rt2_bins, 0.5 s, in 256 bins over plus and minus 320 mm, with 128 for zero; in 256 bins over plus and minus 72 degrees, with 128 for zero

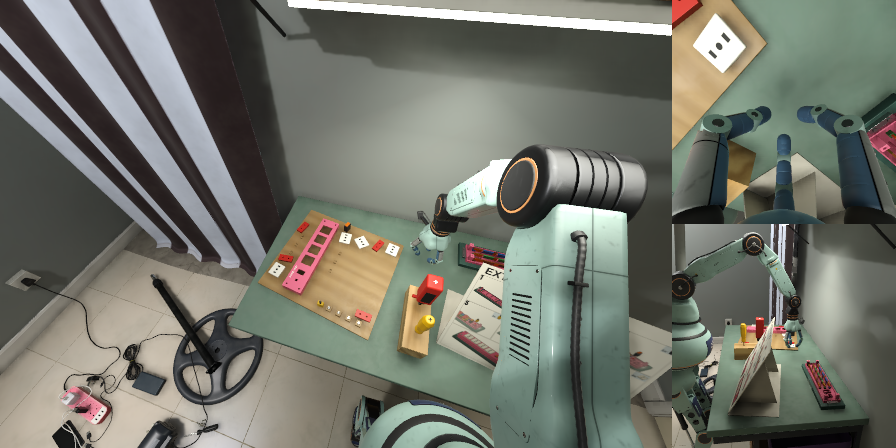R 541 51 73, 4 -1 -100, 14 -99 2, 35, tips 0 -25 146, 22 13 146, -22 13 146. Base. Camera 40 231 803, 58 17 -79, 29 -96 0

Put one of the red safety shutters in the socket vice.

0 131 174 128 128 130 197 191 128 128 128 128 128 128 128 128 128 128 128 128
